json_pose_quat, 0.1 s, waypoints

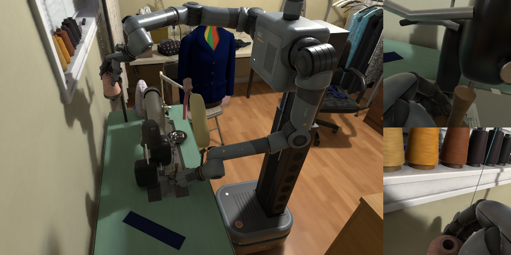R 764 -83 1205, 40 19 -90, 58 -81 9, 44, tips 17 14 124, 26 73 125, 6 76 125, -14 68 120. L 525 113 784, 26 -69 -67, -94 -35 0, 54, tips 17 -9 124, 26 -79 125, 6 -79 125, -14 -43 57. Camera 622 885 1653, -17 -78 -60, -98 21 1
{"right": {"position": [0.764, -0.083, 1.205], "rotation": [0.025, -0.924, -0.308, -0.227], "gripper": 0.044, "thumb": [0.017, 0.014, 0.124], "index": [0.026, 0.073, 0.125], "middle": [0.006, 0.076, 0.125], "ring": [-0.014, 0.068, 0.120]}, "left": {"position": [0.525, 0.113, 0.784], "rotation": [0.230, 0.753, -0.521, 0.331], "gripper": 0.054, "thumb": [0.017, -0.009, 0.124], "index": [0.026, -0.079, 0.125], "middle": [0.006, -0.079, 0.125], "ring": [-0.014, -0.043, 0.057]}}

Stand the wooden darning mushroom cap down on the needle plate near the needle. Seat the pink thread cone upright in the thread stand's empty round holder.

{"right": {"position": [0.761, -0.092, 1.199], "rotation": [0.041, -0.948, -0.199, -0.246], "gripper": 0.030, "thumb": [0.020, 0.030, 0.122], "index": [0.025, 0.066, 0.124], "middle": [0.006, 0.069, 0.124], "ring": [-0.014, 0.068, 0.121]}, "left": {"position": [0.525, 0.113, 0.783], "rotation": [0.230, 0.752, -0.521, 0.331], "gripper": 0.040, "thumb": [0.018, -0.025, 0.123], "index": [0.025, -0.071, 0.124], "middle": [0.006, -0.073, 0.123], "ring": [-0.013, -0.043, 0.057]}}
